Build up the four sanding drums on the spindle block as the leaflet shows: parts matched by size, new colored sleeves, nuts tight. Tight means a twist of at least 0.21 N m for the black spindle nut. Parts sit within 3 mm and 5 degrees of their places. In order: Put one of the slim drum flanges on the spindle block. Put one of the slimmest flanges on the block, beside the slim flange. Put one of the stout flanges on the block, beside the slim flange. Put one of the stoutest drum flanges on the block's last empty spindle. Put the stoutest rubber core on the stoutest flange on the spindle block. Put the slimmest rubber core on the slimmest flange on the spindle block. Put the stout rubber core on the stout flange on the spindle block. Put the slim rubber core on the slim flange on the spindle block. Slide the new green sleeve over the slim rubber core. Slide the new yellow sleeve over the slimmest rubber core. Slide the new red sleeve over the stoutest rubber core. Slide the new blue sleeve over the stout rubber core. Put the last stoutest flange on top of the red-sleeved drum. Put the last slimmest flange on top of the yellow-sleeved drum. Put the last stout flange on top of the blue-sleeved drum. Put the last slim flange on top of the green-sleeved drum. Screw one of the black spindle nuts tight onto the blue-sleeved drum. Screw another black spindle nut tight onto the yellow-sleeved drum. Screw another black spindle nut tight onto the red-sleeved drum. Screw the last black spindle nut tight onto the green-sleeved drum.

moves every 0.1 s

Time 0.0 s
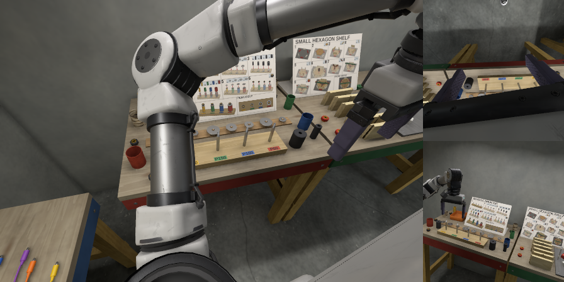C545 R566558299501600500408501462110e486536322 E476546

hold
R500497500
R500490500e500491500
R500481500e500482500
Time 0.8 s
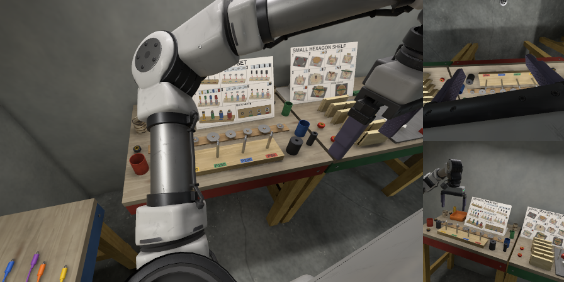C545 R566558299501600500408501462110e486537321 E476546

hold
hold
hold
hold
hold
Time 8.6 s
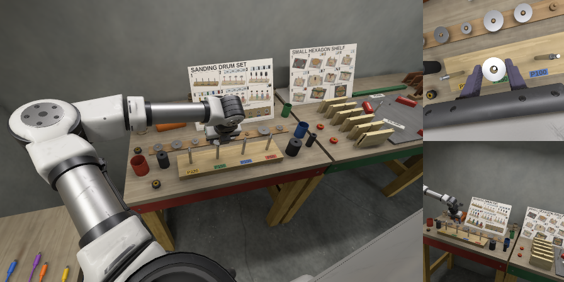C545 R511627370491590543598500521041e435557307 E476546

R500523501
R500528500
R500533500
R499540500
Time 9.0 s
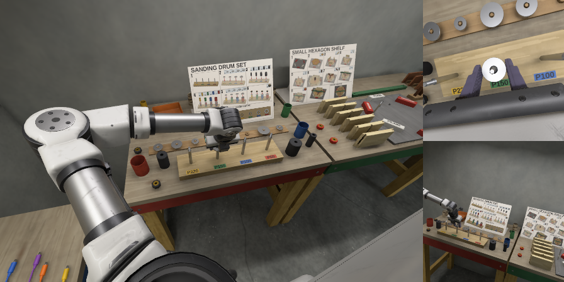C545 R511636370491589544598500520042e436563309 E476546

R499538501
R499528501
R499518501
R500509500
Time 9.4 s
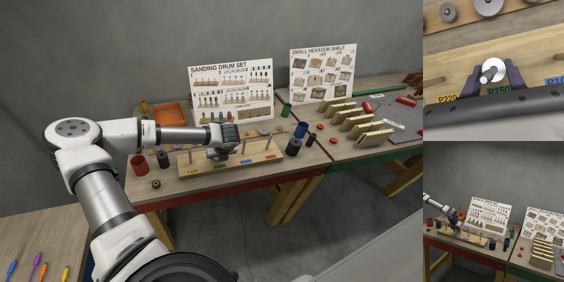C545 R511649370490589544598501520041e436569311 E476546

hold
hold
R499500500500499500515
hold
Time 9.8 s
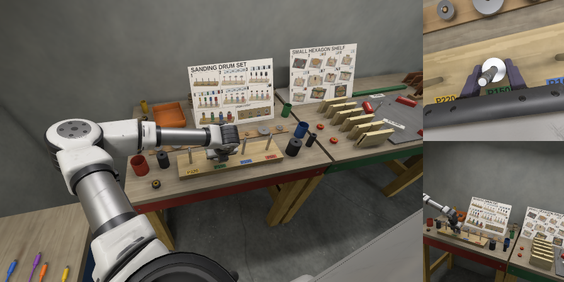C545 R511651370490590543598500521044e436570311 E476546

R499500500500500500500
hold
R501499500
R501492500
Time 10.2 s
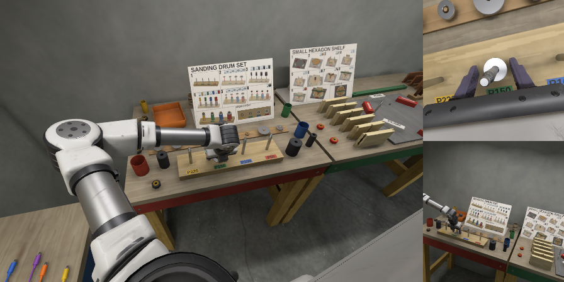C545 R511651370491590543598500521056e436570311 E476546

R500483501
R498469502
R495459505
R488455513
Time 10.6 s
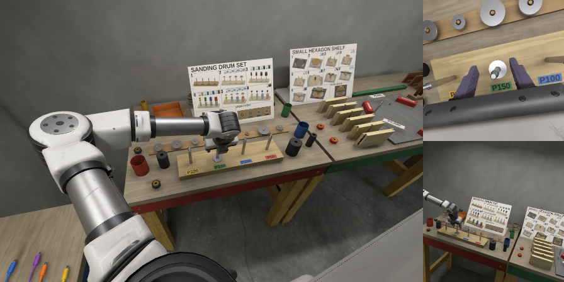C545 R510637371491590544598500521056e435564309 E476546

R479461523
R471475533
R465489539
R463502541
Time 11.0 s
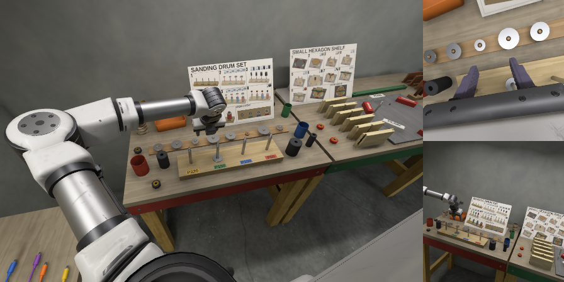C545 R498629385491590543598500521056e432560305 E476546

R463510539
R470523532
R478532524e500519505
R488532514e501517505
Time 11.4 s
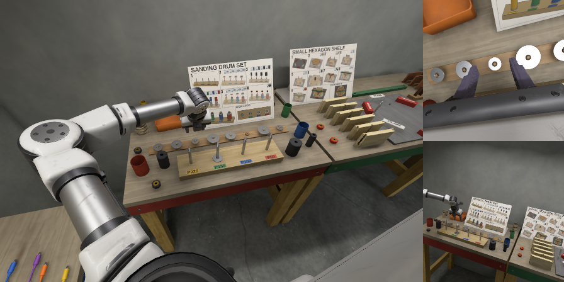C545 R487638397490590543598501521056e432566306 E476546

R494524506e501510503
R499513501e500506501
R500505500
hold
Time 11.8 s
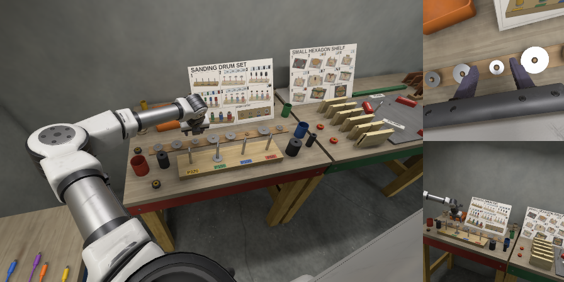C545 R486643398490590543598501521056e432569307 E476546

hold
R501506500500500499494
R500514500
R500524501
R500529501
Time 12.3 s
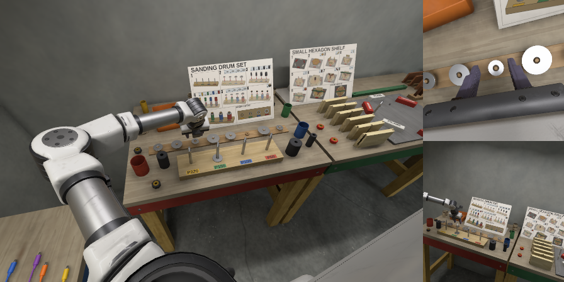C545 R486648398491590543598500521050e432572307 E476546

R500526500
R499518500
R499509500
R500503500
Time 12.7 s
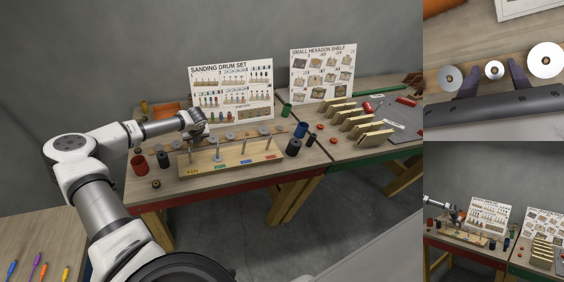C545 R486656398491590543598500521050e433577308 E476546

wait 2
R500500500500500500460
R500500500500500500460
R500500500500500500460
hold
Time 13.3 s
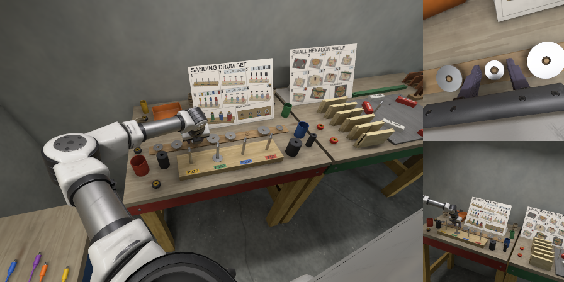C545 R486656398491590543598500521039e433577308 E476546

R500500500500500500461
hold
R500495500
R500487499
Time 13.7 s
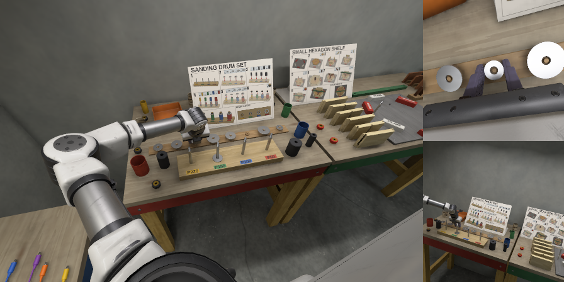C545 R486656398491590543598500521033e432577308 E476546

R500474496
R499461491
R499453481
R499452471
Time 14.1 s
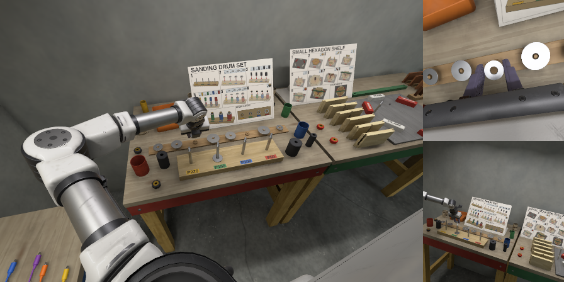C545 R486642394491590544598500521033e430569304 E476546

R499458461
R498466453499500501500
R498473449
R498477449
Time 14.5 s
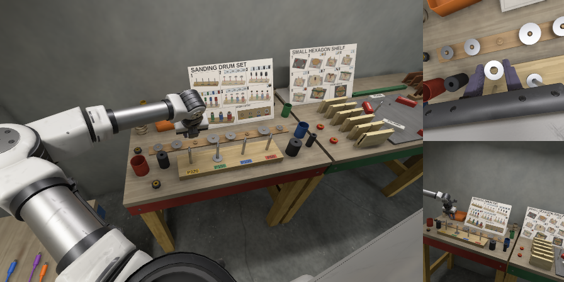C545 R485628380491589544598500521033e423558293 E476546

R498486457e488483471
R499499471
R499507485
hold
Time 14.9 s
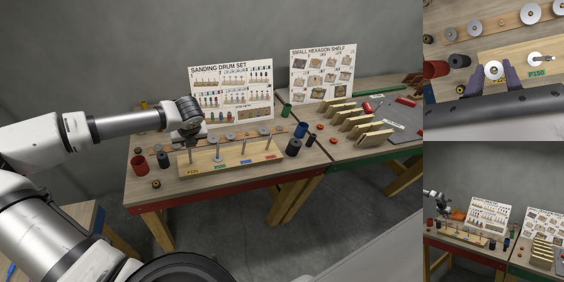C545 R484624365491590543598500521033e419554285 E476546

R500502499
hold
hold
R499507502
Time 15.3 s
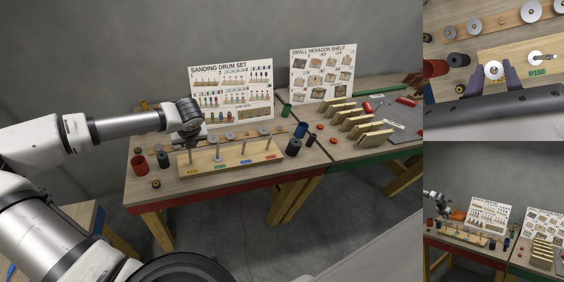C545 R484625364491590543598500521033e419554284 E476546

R499514503
R499520502
R500524501
R500528500
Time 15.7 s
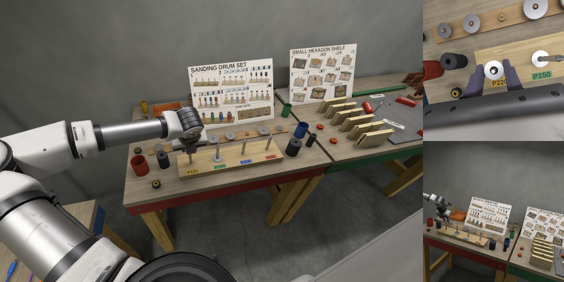C545 R484633365490590543598500521034e419558286 E476546

R500533500
R500539500
R500544501
R500530500
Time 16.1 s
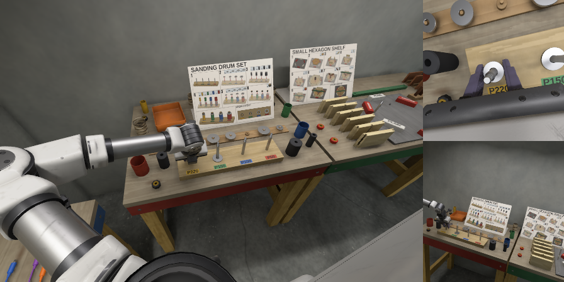C546 R484648365491590543598500521033e419566289 E476546

R500517499
R500508499
hold
hold
hold
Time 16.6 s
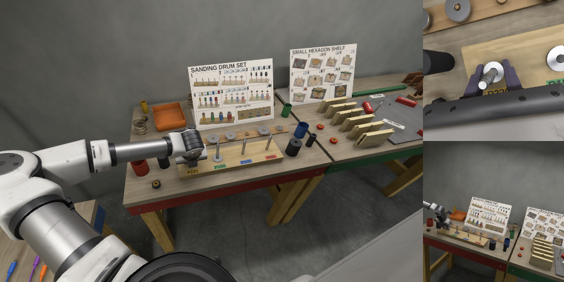C545 R484651365491590543598500521033e418570290 E476546

R500500499500500500533
hold
hold
hold
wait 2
